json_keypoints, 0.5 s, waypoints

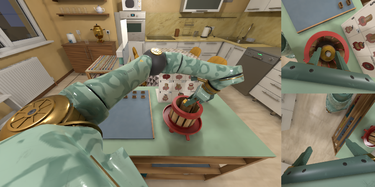R 390 -271 378, 0 0 -100, 0 100 0, 110. L 571 177 196, -9 40 -91, 98 21 0, 45. Base. Head 50 40. Camera 133 65 563, 49 59 -64, 76 -64 0
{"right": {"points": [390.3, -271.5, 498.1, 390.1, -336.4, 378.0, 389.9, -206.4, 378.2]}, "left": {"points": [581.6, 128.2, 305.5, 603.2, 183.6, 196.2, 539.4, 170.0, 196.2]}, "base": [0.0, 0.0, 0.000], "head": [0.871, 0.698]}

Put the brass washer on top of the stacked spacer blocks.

{"right": {"points": [390.3, -271.1, 498.7, 389.9, -336.1, 378.7, 389.7, -206.1, 378.7]}, "left": {"points": [582.1, 128.6, 303.2, 614.6, 187.3, 194.0, 527.3, 167.5, 194.1]}, "base": [0.2, -0.2, 0.000]}
